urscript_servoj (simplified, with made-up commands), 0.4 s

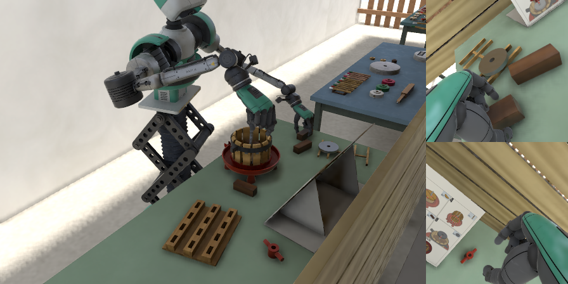R joints 121 85 -101 103 74 -76 38, 486 -459 1161, 0 0 -100, 94 -34 0, 23, tips 15 20 124, 15 73 125, 6 43 74, -10 40 66, -22 39 60. L joints 34 43 -47 77 66 -34 -11, 559 213 790, 7 -15 -99, -88 45 -13, 32, tips 15 -14 124, 15 -79 125, 6 -43 74, -10 -40 66, -21 -39 60. Torso joints 323. Base. Camera 680 -1398 1695, -29 80 -52, 95 32 -3
right: servoj([2.1056, 1.4863, -1.7618, 1.7984, 1.2834, -1.3344, 0.6659])
right: rq_move(194)
right: set_thumb([0.015, 0.020, 0.124])
right: set_index([0.015, 0.073, 0.125])
right: set_middle([0.006, 0.043, 0.074])
right: set_ring([-0.010, 0.040, 0.066])
right: set_little([-0.022, 0.039, 0.060])
left: servoj([0.5854, 0.7457, -0.8245, 1.3503, 1.1467, -0.5871, -0.1916])
left: rq_move(170)
left: set_thumb([0.015, -0.014, 0.124])
left: set_index([0.015, -0.079, 0.125])
left: set_middle([0.006, -0.043, 0.074])
left: set_ring([-0.010, -0.040, 0.066])
left: set_little([-0.021, -0.039, 0.060])
set_torso([0.323])
set_base([0.000, 0.000, 0.0000])

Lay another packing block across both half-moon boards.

right: rq_move(195)
right: set_ring([-0.010, 0.040, 0.065])
right: set_little([-0.021, 0.039, 0.060])
left: servoj([0.5852, 0.7468, -0.8245, 1.3516, 1.1438, -0.5867, -0.1891])
left: rq_move(215)
left: set_thumb([0.015, -0.027, 0.124])
left: set_index([0.015, -0.067, 0.125])
left: set_middle([0.006, -0.043, 0.075])
left: set_ring([-0.010, -0.041, 0.066])
left: set_little([-0.021, -0.040, 0.060])
set_base([0.000, 0.000, 0.0002])
